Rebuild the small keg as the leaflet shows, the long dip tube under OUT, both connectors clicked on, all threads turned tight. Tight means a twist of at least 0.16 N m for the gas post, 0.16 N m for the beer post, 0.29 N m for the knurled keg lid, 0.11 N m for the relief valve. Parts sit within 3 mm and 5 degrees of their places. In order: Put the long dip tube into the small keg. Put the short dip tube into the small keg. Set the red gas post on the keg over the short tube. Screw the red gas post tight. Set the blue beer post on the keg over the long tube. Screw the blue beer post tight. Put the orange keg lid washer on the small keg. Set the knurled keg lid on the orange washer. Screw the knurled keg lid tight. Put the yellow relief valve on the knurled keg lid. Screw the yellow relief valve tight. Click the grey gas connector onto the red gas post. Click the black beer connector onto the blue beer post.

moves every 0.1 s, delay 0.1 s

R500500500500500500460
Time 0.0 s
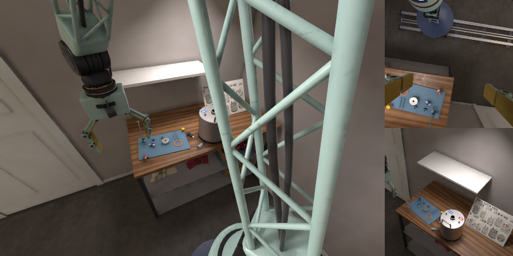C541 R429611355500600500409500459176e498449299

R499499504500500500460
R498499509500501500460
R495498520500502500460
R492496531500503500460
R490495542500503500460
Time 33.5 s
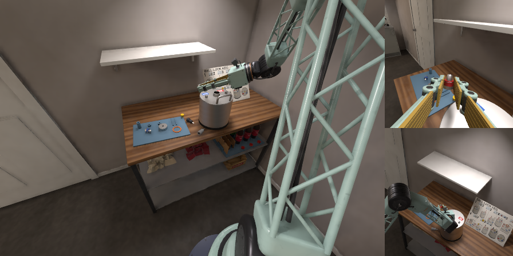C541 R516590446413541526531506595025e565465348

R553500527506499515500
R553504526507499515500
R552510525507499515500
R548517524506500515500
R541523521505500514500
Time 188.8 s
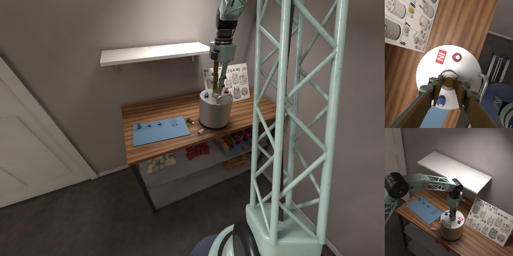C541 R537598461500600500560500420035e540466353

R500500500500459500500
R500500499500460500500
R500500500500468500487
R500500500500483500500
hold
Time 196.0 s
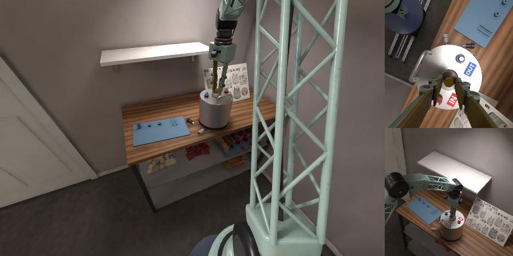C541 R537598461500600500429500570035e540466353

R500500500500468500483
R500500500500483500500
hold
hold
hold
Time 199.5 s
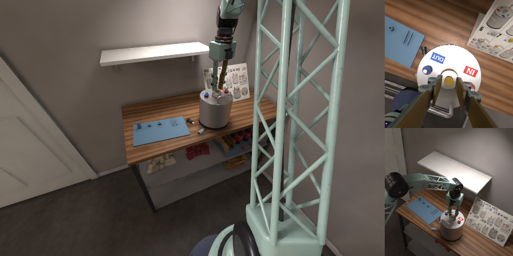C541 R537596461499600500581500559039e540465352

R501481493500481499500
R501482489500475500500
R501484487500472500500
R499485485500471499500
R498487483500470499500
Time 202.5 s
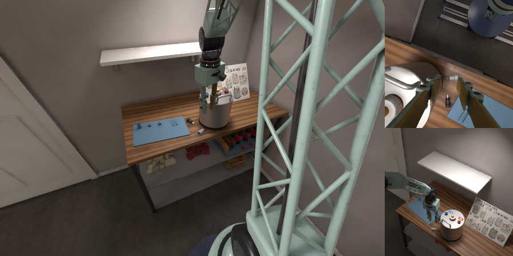C541 R520612422504600506424507435046e532452326

R493519497500471498500
R494519498500471498500
R494519498499470498500
R494520499499470498500
R494520499499470498500
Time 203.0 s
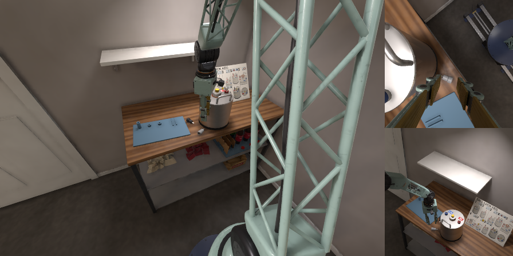C541 R517622420505600507471508405046e529454331

R494520500500470497500
R493520501500470497500
R493520501499471498500
R495519502499471498500
R495520502499471497500
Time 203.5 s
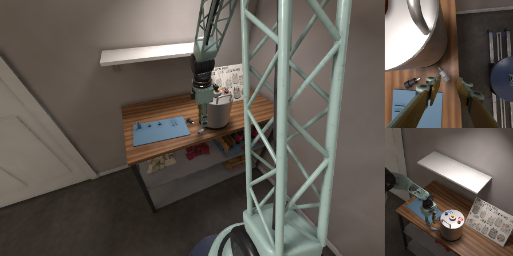C541 R513633421506599508527506404046e525458339

R495519503500470497500
R495520504499470497500
R496519504499472497500
R495518505500476498500
R497515503500481499500
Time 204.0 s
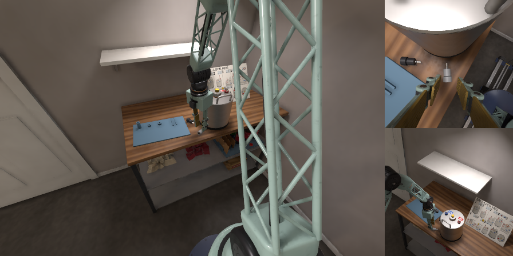C541 R511644423507599509573501432046e522463347

R499512502500488499500
R500509501500494499500
R500505500
R500503501
hold
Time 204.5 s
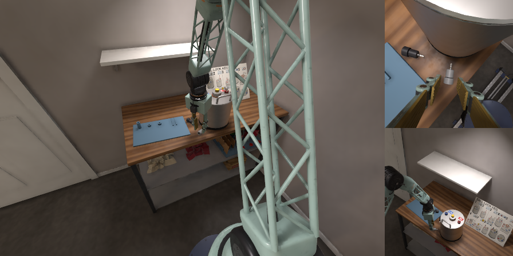C541 R510649424507599510583500444046e520467352

hold
hold
R500503500500502501497
R501507501500504501500
R501511501500505500500
R501512501499505500500
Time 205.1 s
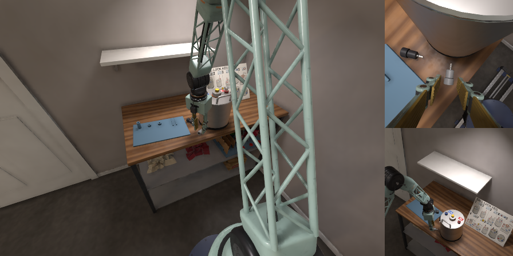C541 R510650424506599510581500442046e520467353

R501511501
R501509501
R500507500
R500504501
R500502501
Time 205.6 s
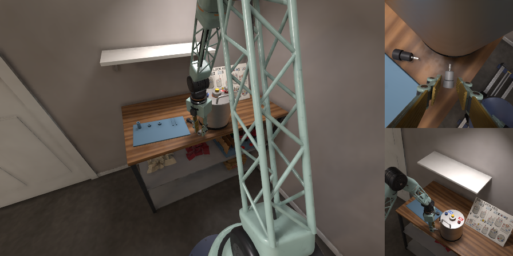C541 R511656424507599508579500438043e519471358

hold
R500500500501500500478
hold
hold
hold
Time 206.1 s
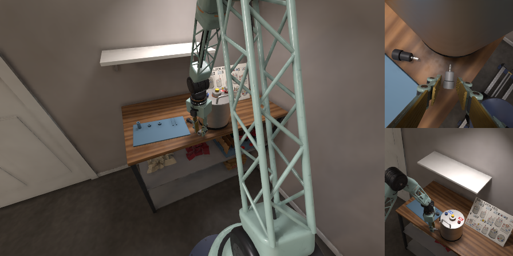C541 R511656425507599509579500438039e519471358

hold
hold
hold
R500500500500500500490
hold
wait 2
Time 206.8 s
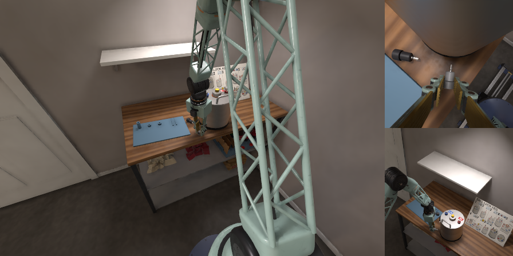C541 R511656425507599509579500438027e519471358

hold
R500497499
R500493498500502501500
R502486495501506503500
R505481492502511506500
R508476487503518509500
R511474486503523512500
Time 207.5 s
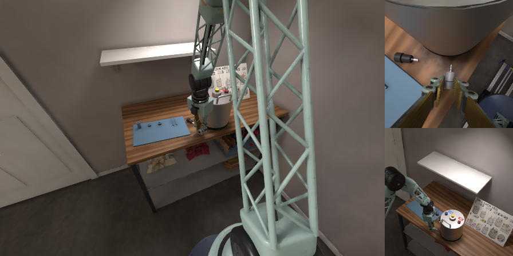C541 R512651422504599511573505432027e522467352

R514472486503526514500
R515471488502527515500
R514470490501527515500
R514471492500526515500
R514471493498525516500
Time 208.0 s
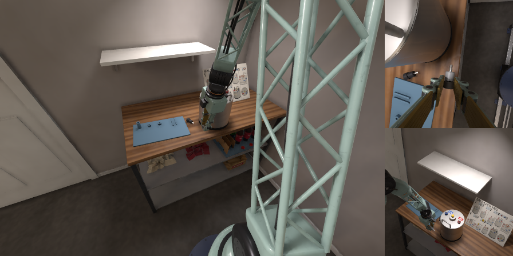C541 R519636416487597520530523407027e535455334

R514470495498525517500
R514469496497525517500
R514469497496525517500
R514469498495525518500
R514469499495524519500
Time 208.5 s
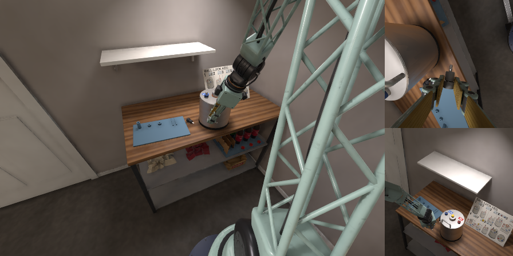C541 R526619413469591527476520405027e546449319

R514469500494523519500
R513468501492523519500
R514469503491523520500
R514469504491522520500
R515469505490521521500
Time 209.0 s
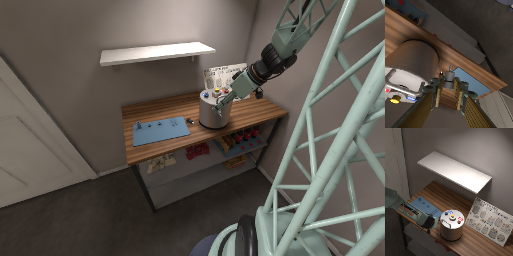C541 R534602413452581534434493425027e553446308

R514469506489520522500
R514471507488519522500
R514471508488518522500
R515471510487517522500
R515472511486517523500
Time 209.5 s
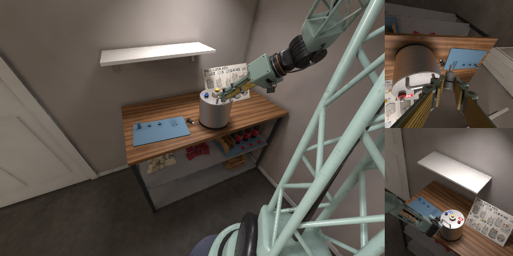C541 R541585416438568540422453459027e560445305

R514472513485516524500
R514473515485515524500
R515476518485513524500
R515478520484513524500
R515482523484512524500
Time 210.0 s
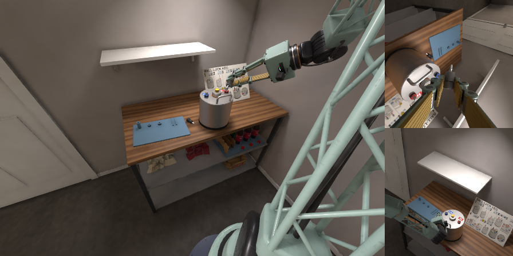C541 R549570424426552544442418499027e568448310

R514487525484511524500
R513494528483510524500
R511499529483509524500
R508507530482508524500
R507514529482507525500
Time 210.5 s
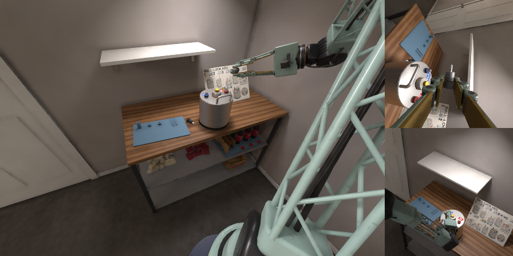C541 R557563438417534545483408536027e580456325

R505520527481506525500
R503524525481505524500
R500526523480504523500
R499528521480503523500
R499529519480502523500
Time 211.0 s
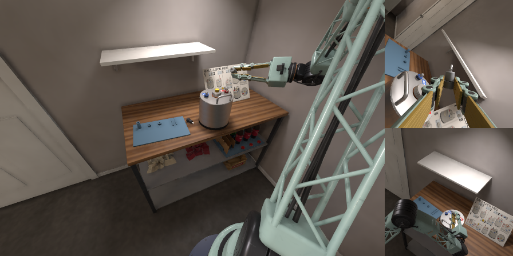C541 R559573452412513545524429567027e593472348

R499530519480501523500
R498530517480499523500
R497530516480498523500
R498529514481498521500
R498527512484498518500
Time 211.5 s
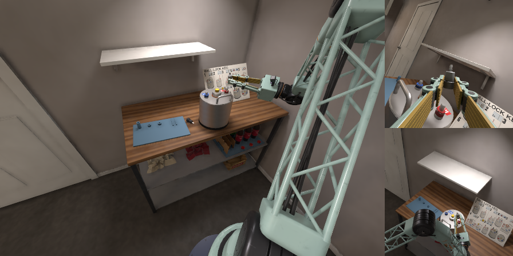C541 R559588462410492543543474586027e603495370

R498521508489499513500
R499515505494500507500
R499508501497500503500
R500504500
R500502500
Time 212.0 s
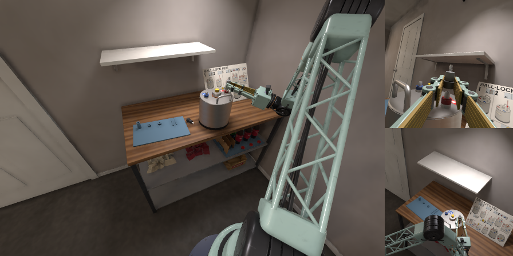C541 R558598465412481543544500590027e606509381

hold
hold
hold
R499501500
R499503501
R499504501
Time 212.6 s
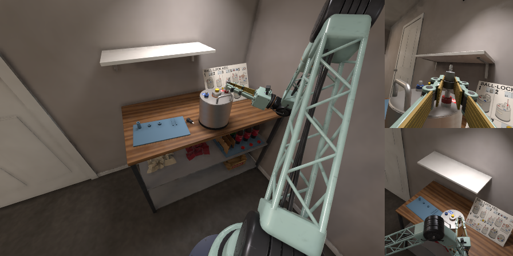C541 R558599466411482543544500590027e606509381

R500505501
R500505500
R500505500
R500505500
R500506500
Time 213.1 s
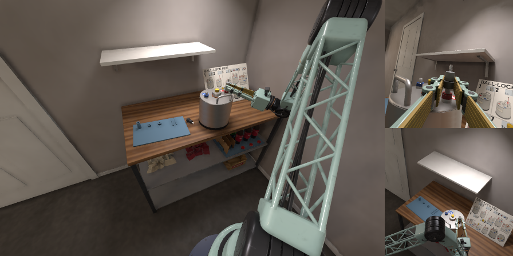C541 R558601466412482543544500590027e607511382

R500507500
R500507500
R500507500
R500509500
R500510500
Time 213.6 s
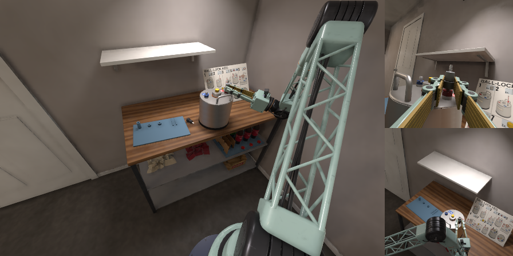C541 R558603466412481543544500590027e607514384

R500512500
R500511500
R500512500
R500501501500500499500
R500499500499500498500
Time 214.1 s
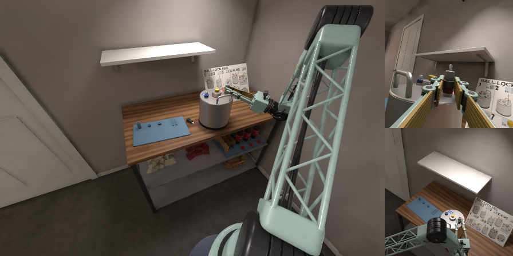C541 R558605466412479543544500590027e608516386

hold
hold
hold
hold
R501497500500500500500
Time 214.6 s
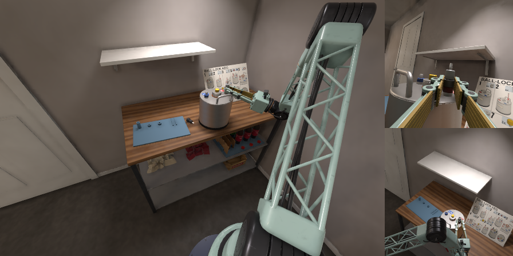C541 R558605466412482543544500590027e607514384

hold
R500497500500500500500
hold
hold
R500500500500500500500
